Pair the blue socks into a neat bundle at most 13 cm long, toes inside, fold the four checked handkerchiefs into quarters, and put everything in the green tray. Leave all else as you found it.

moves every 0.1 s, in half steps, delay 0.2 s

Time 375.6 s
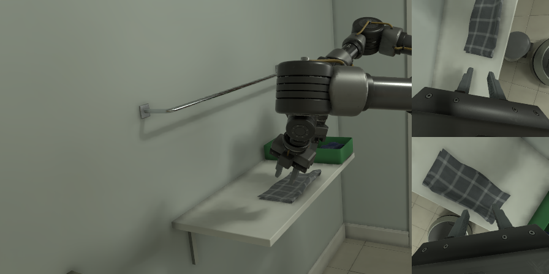C513 R570606596472595511485484598056e634514624 L546603544483585550575544452033e547527452

R484504491491534489500 L491486491498502489500
R483504490490534490505 L490488490499502492504
R481504489490532490500 L491488489499502492500
R484506488493532490500 L491488491499502492500
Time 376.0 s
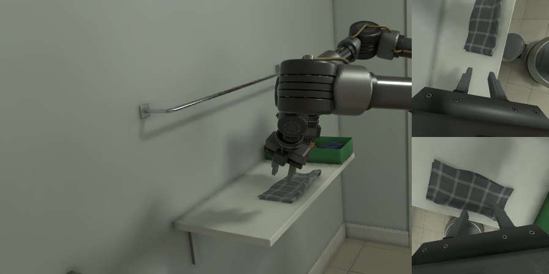C513 R567607594483598509511493599061e628518616 L544600542490586550578538450040e548526448

R482506487493534490500 L493488492498502489500
R482508487490534490504 L491490491498502489500
R481508486490532490500 L493488492500502490500
R482508487491530491500 L493490492499500492503
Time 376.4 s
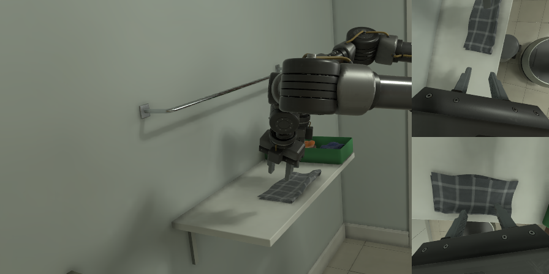C513 R563608591491599507531496595065e625522610 L543598540496587549580533449040e548525446

R485508487493526492500 L495490494498500493500
R490506490495520494503 L496494495499502494500
R490504493496516495500 L498496499499502494500
R495502496498510496500 L498498499
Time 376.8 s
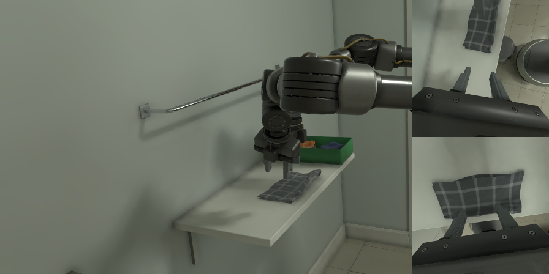C513 R560610589498600502549500587068e621527602 L541596539501588548581527448043e549525445

hold
R500500500
hold
hold
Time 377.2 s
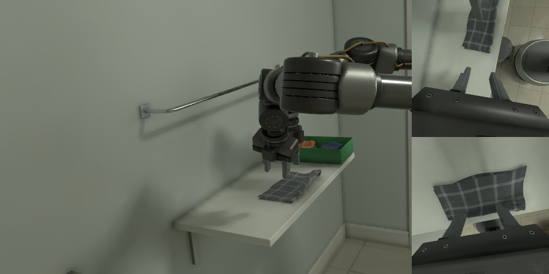C513 R559610588501600500554500584068e619529597 L541596539503588548581526448043e549524445

R503504500500500500495
R506510499500500500482
R512520497
R518526496499500502475
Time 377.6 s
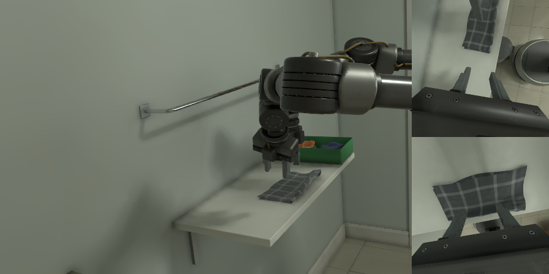C513 R559611588501600500554500584064e619530597 L541596538503588548581526448043e549524445

R519530494e506506526
R519530494500500500500
R519528491500500500497
R517526490
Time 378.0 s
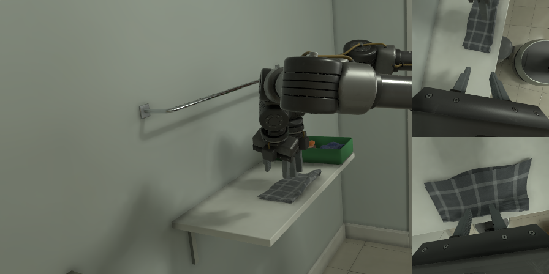C513 R563617587500600500554500584039e620531603 L541595539503588548581526448043e549524445

R513520492
R509514494
R507506498
R504504498
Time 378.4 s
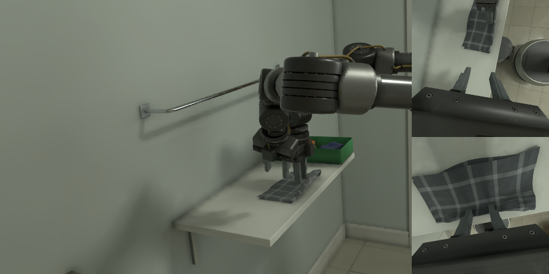C513 R566622585500600500554500584036e621534606 L541596539503588548581526448043e549524445

R504506498
R504510498
R504512498
R505512496
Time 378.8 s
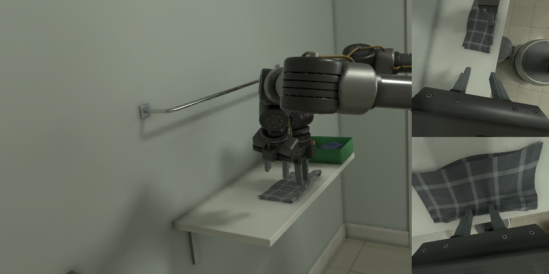C513 R566623585500600500554500584036e621534606 L541596539503588548581526448043e549524445

R505512496
R507510498500500500497
R504508498500500500509
R503506500
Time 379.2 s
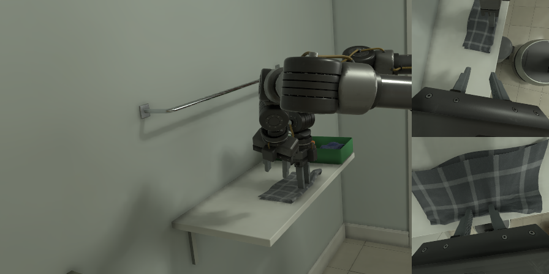C513 R567625584500600500554500584036e621536607 L541596539503588548581526448043e549524445

R501502498
hold
R500492500
R500486500500500500504
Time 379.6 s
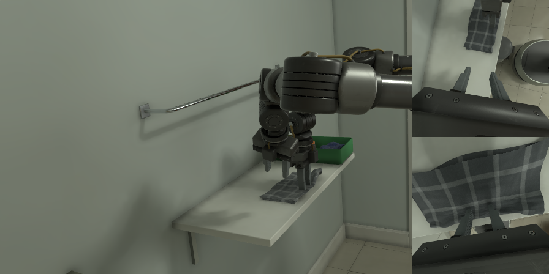C513 R568626584500600500554500584035e621537607 L541596539503588548581526448043e549524445

R499478502
R498476503500500500509
R491474506
R486476509500500500510
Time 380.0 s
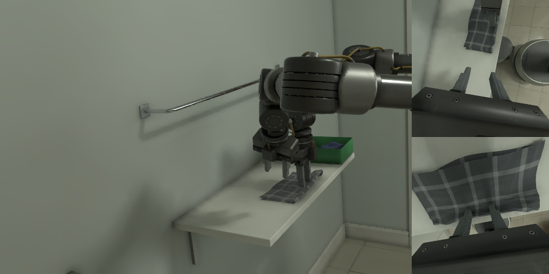C513 R567622584500600500554500584048e621534607 L541596539503588548581526448043e549524445

R478478514
R474484518500500500507
R475494517
R479502515500500500503
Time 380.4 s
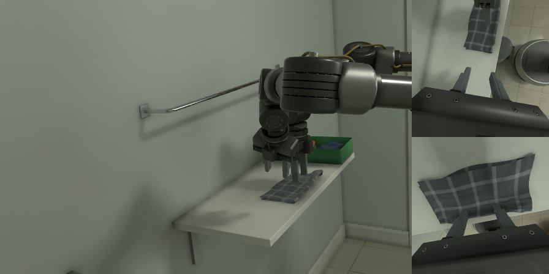C513 R563618587500600500554500584065e620532604 L541596539503588548581526448043e549524445

R485504511
R490504507
hold
hold
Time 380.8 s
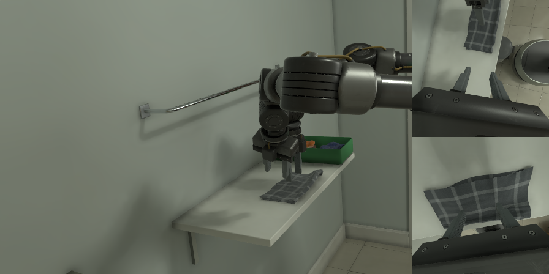C513 R560618589500600500554500584068e619534600 L541596539503588548581526448043e549524445

R500500500
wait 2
R501504498
R504508495
R506514495
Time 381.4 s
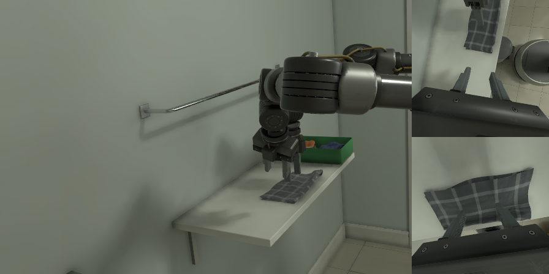C513 R560619589500600500554500584068e619534599 L541596539503588548581526448043e549524445

R506520495
R505524496
R504526498
R501520498
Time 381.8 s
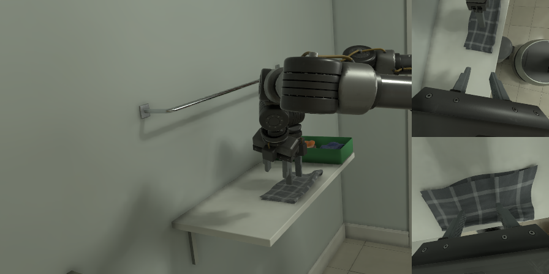C513 R561622588500600500554500584068e619537600 L541596539503588548581526448043e549524445

R500512500
hold
hold
hold
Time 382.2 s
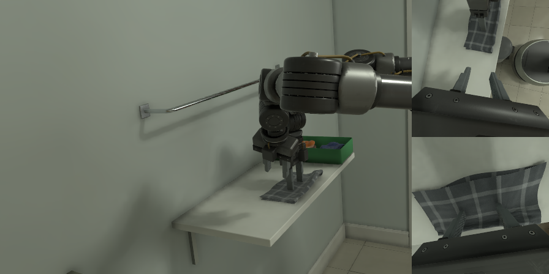C513 R561626588500600500554500584068e619538600 L541596539503588548581526448043e549524445

R500500500
R500504500
R500506500
R500506500
R502506501
hold
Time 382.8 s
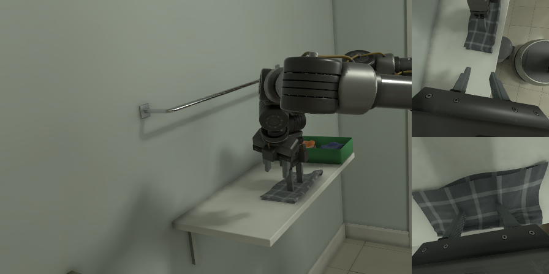C513 R561626588500600500554500584068e618539600 L541596539503588548581526448043e549524445

R500506500500500500490
hold
hold
R502506501500500500497
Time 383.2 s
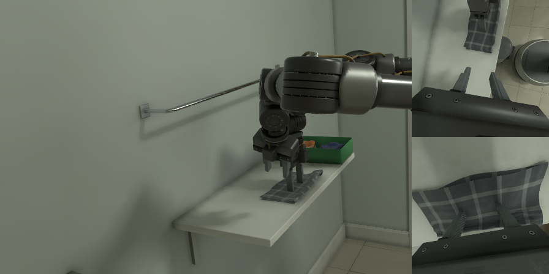C513 R561626588500600500554500584063e618539600 L541595538503588548581526448043e549524445

hold
hold
R500506500498500499490
hold
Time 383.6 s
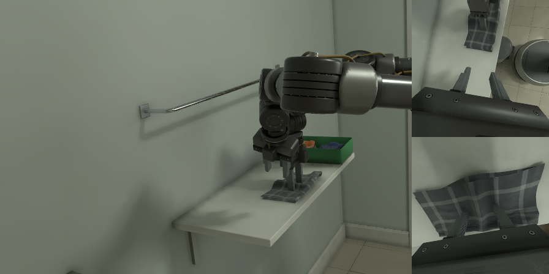C513 R561626588500600500554500584056e619539600 L541596538503588548581526448043e549524445

R500506500500500500497
hold
R500506500500500500490
hold
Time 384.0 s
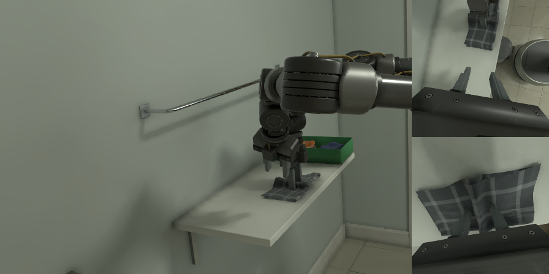C513 R561626588500600500554500584043e618539600 L541595538503588548581526448043e549524445

hold
hold
R502506501500500500490
hold
R501508498498500499497
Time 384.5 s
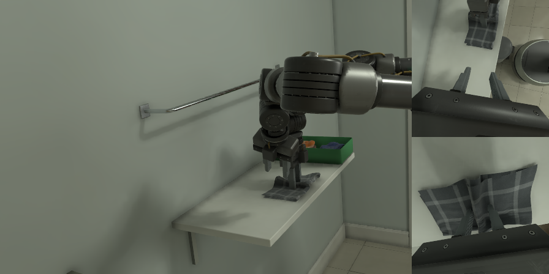C513 R561626588500600500554500584033e618539600 L541595538503588548581526448043e549524445

R501506498
R501506498500500500490
hold
hold
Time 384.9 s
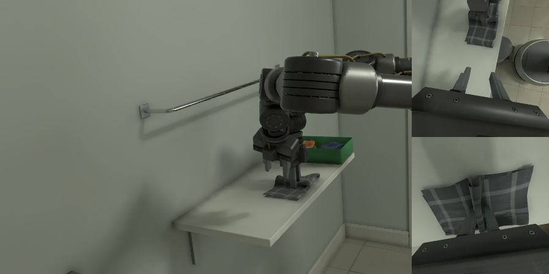C513 R561626588500600500554500584014e619539600 L541595539503588548581526448043e549524445

hold
R500506500498500499494
R500506500498500499494
hold
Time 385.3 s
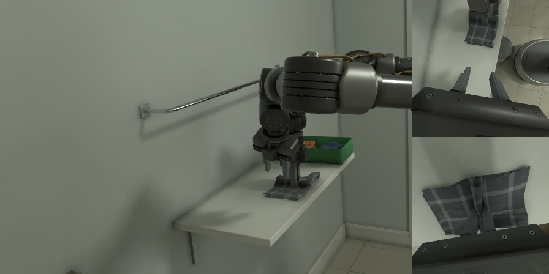C513 R561626588500600500554500584005e619539600 L541595539503588548581526448043e549524445

hold
hold
R500506497500500500490
hold
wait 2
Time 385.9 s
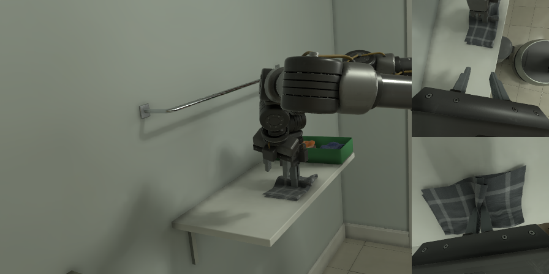C513 R561626588500600500555500584005e618539600 L541595538503588548581526448043e549524445

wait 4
R500506500
hold
hold
hold
R500504500
R500502500
R500500500
R500498500
R500494500
R500490500
